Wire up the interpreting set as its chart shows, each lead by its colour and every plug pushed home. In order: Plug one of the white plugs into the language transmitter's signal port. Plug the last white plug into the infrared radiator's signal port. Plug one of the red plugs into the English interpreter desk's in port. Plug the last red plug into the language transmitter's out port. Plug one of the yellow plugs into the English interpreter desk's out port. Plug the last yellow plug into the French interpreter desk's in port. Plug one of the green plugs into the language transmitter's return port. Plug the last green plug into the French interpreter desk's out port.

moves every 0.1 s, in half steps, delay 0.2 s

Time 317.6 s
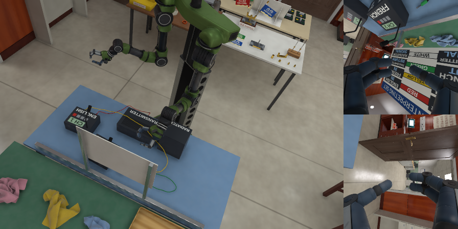C552 R401837623405526484474404496032t500475629i512524631m488524631e530833644 L501829451418551476538520410032t500525630i512476631m488476630e583833547

L516552491497518473500
L520564489496522466500
L525570488496524463500
L526572487496526463500
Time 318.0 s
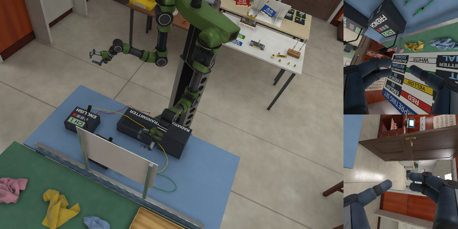C552 R401837623405526484474404496032t500475629i512524631m488524631e530833644 L503836450423561482533514407032t500525630i512476631m488476630e582833545

L526574487496528463500
L525572488496528463500
L525572488496528463500
L526572490496528463500
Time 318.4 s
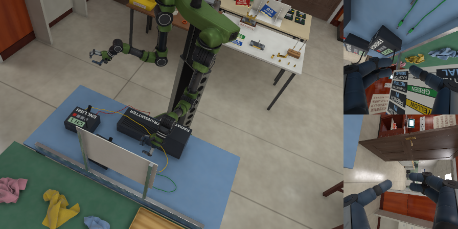C552 R401837623405526484474404496032t500475629i512524631m488524631e530833644 L508850448436577492519506402032t500525630i512476631m488476630e580832541

L526574487496528463500
L526574487496528463500
L525576488496528463500
L523578490497528465500
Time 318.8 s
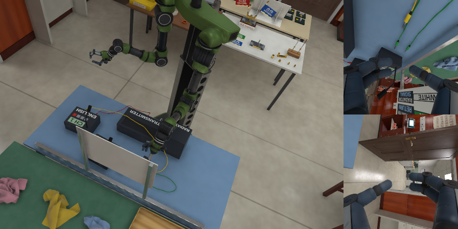C552 R401837623405526484474404496032t500475629i512524631m488524631e530833644 L512863446454589500502501400032t500525630i512476631m488476630e578832537

L522582491497528465500
L522586491497528465500
L519586494494528464500
L516586496496524469500
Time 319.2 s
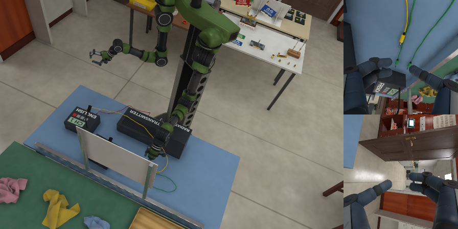C552 R401837623405526484474404496032t500475629i512524631m488524631e530833644 L517878444475597505485501401032t500525630i512476631m488476630e575831533

L511580498495520477500
L508564500498512486500
L504546502
L501524501
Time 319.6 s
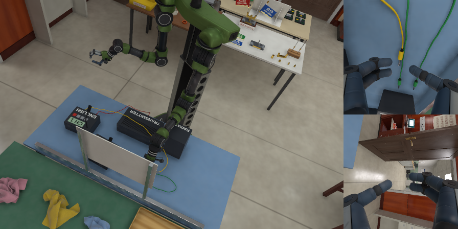C552 R401837623405526484474404496032t500475629i512524631m488524631e530833644 L520893443493600505471503404032t500525630i512476631m488476630e573830531

L501510501499500499500
hold
hold
hold
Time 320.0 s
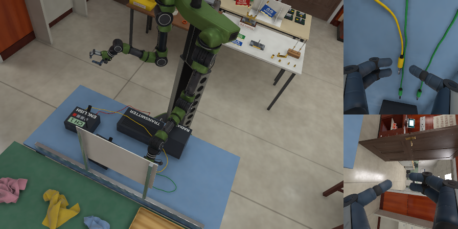C552 R401837623405526484474404496032t500475629i512524631m488524631e530833644 L520898443496600504470503405032t500525630i512476631m488476630e572829530

L494508503499502501500
L490518504499506501500
L486530505499508501500
L486536505500508500500
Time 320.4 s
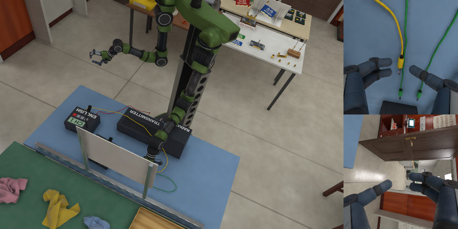C552 R401837623405526484474404496032t500475629i512524631m488524631e530833644 L519899443496600504469502405032t500525630i512476631m488476630e572829530

L488538505
L496536504
L500532503
L501526501
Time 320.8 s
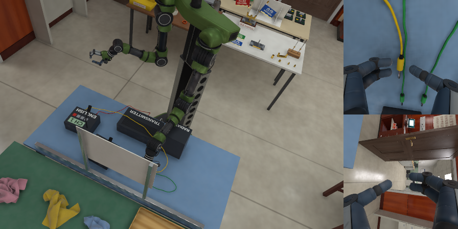C552 R401837623405526484474404496032t500475629i512524631m488524631e530833644 L517906444496600504466503406032t500525630i512476631m488476630e571829528

L501516501
hold
hold
hold
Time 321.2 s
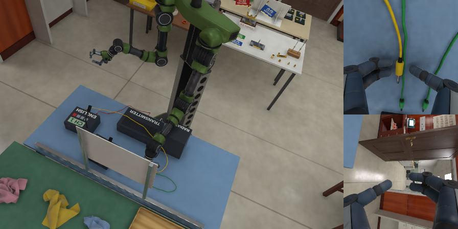C552 R401837623405526484474403496032t500475629i512524631m488524631e530833644 L517908443496600503466502406032t500525630i512476631m488476630e570828527

hold
Lt500496500i500505500m500504500
Lt500495500m500505500
Lt500495500i500505500m500505500
Lt500495500i500505500m500505500
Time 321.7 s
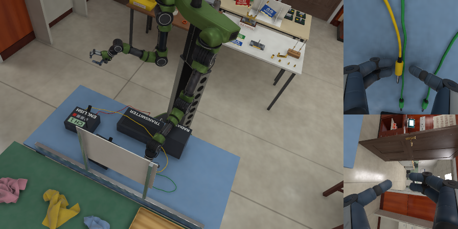C552 R401837623405526484474403496032t500475629i512524631m488524631e530833644 L516908443495600503466501406026t500522630i512479631m488479630e570828527

Lt500495500i500505500m500505500
Lt500495500i500505500m500505500
Lt500495500i500505500m500505500
Lt500495500i500505500m500505500
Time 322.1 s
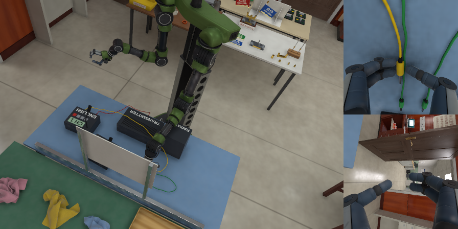C552 R401837623405526484474403496032t500475629i512524631m488524631e530833644 L516908443495600503466501406014t500516630i512485631m488485630e570828527

Lt500500499i500500499m500505500
Lt500498499i500502499m500501500
Lt500495497i500504498m500502498
Lt500494497i500505498m500503498
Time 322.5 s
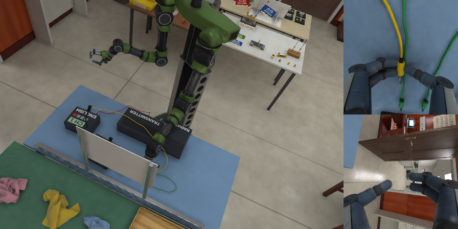C552 R401837623405526484474403496032t500475629i512524631m488524631e530833644 L517908443495600503466501406010t500515630i512486631m488488631e570828527

hold
hold
L504500507
L504490507
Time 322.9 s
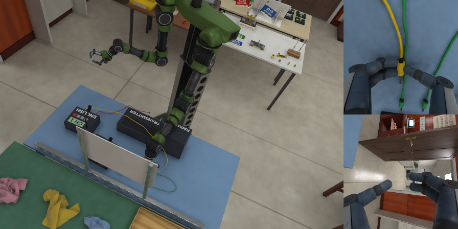C552 R401837623405526484474403496032t500475629i512524631m488524631e530833644 L516908443495600503466501406009t500513629i512487631m488488630e570828527

L503478506
L503466503
L501462501
L503468503
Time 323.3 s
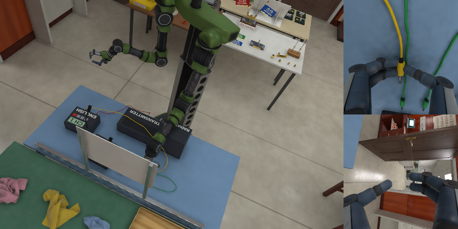C552 R401837623405526484474404496032t500475629i512524631m488524631e530833644 L517906443496600504466502406009t500513629i512487631m488488630e571829529

hold
hold
hold
hold
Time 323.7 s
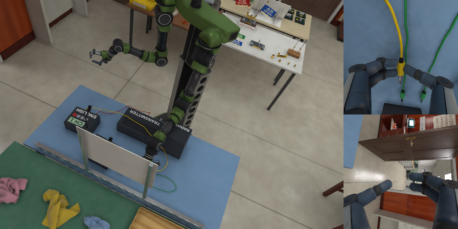C552 R401837623405526484474403496032t500475629i512524631m488524631e530833644 L517902444496600504466502406009t500513629i512487631m488488630e571829529

L501498501
L501490501t500492496i500506497m500505497
L501478501t500489493i500509495m500508496
L497460506503494503500t500488493i500510495
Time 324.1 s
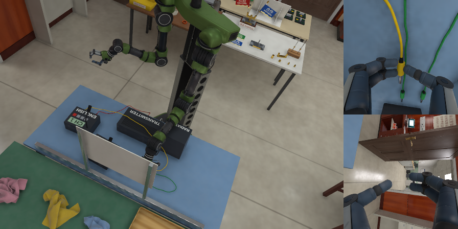C552 R401837623405526484474404496032t500475629i512524631m488524631e530833644 L517901444496600504466502406008t500513629i512487631m488488630e571829529

L491440511505486506500m500509495
L482426522510476507500t500490494
L472420531511468509500
L463422542512462508500
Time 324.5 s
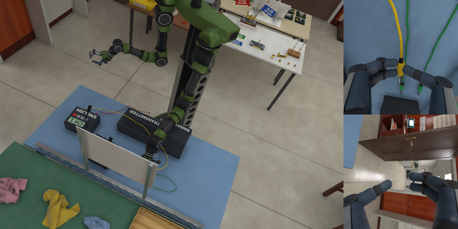C552 R401837623405526484474404496032t500475629i512524631m488524631e530833644 L515892445493600506472504404007t500512628i512487631m488488631e572830531

L457426548512458508500
L453434555512456508500
L450442557511456509500
L448452559510456507500
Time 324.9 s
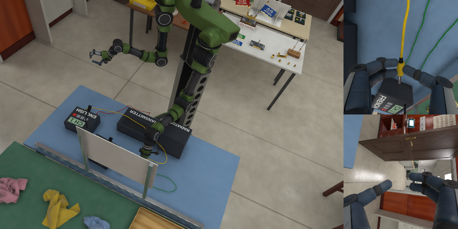C552 R401837623405526484474404496032t500475629i512524631m488524631e530833644 L508879453486598511496510401007t500512628i512487631m488488631e570830532

L448462559511456506500
L447470560511456506500
L445476559512456508500
L444482560510456507500
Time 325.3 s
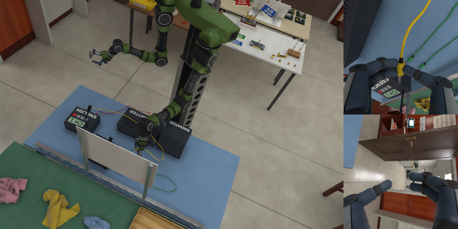C552 R401837623405526484474404496032t500475629i512524631m488524631e530833644 L498872463478597511522516404007t500512628i512487631m488488631e567829534

L443486559511456506500
L444494560513458505500
L444500557514458503500
L444508557513456502500
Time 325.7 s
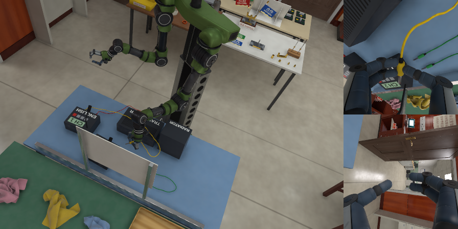C552 R401837623405526484474404496032t500475629i512524631m488524631e530833644 L488870474471595511546523414007t500512628i512487631m488488631e563829535

L445516556514456501500
L448522553514458498500
L454528551516458496500
L460534545516460496500
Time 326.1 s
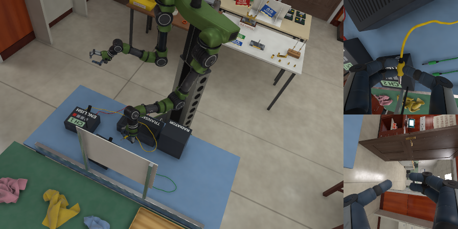C552 R401837623405526484474404496032t500475629i512524631m488524631e530833644 L478872483468594510567530432007t500512628i512487631m488488631e557827535

L469544540514462498500
L478546529511470498500
L489542518507482499500
L497528508504492499500
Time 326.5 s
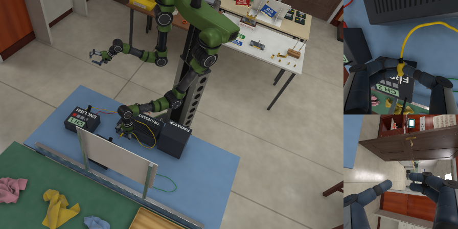C552 R401837623405526484474404496032t500475629i512524631m488524631e530833644 L471879491468594510581533451007t500512628i512487631m488488631e552825534

L498514504
L501504501
hold
hold
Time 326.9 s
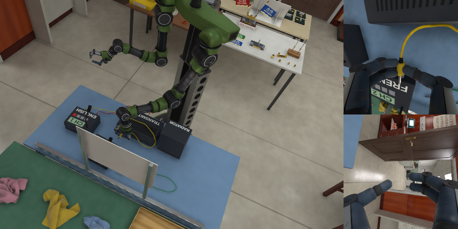C552 R401837623405526484474404496032t500475629i512524631m488524631e530833644 L470883492468594511583533455007t500512628i512487631m488488631e550824534

Lt500491495m500510494
hold
hold
hold
L501500499
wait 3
L497510503
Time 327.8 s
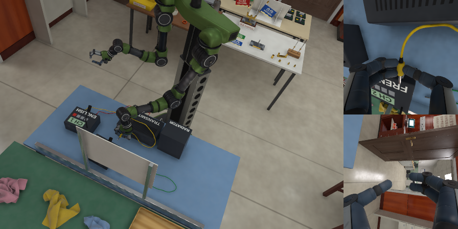C552 R401837623405526484474404496032t500475629i512524631m488524631e530833644 L471884491468594511583533455007t500512628i512487631m488488631e550824534

L490522504
L486534505501502501500
L486542505
L490544504
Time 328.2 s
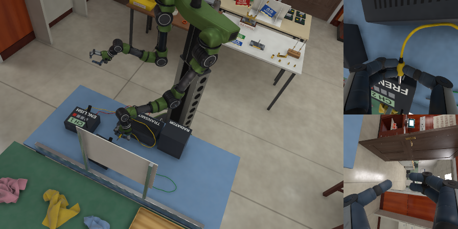C552 R401837623405526484474404496032t500475629i512524631m488524631e530833644 L469887492468594511583534455007t500512628i512487631m488488631e549823533

L494544503
L499542501
L503540503
L504536502
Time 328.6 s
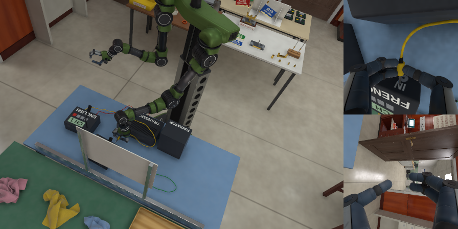C552 R401837623405526484474404496032t500475629i512524631m488524631e530833644 L467895492468594512582534454007t500512628i512487631m488488631e547822532

L503532500
L503520500
hold
hold
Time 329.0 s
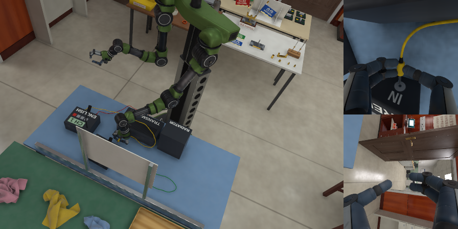C552 R401837623405526484474404496032t500475629i512524631m488524631e530833644 L467901492468594512582534454007t500512628i512487631m488488631e546822532

hold
L499500493501500499500
L495500486501502499500
L491500478
L492500480t500491496m500511493
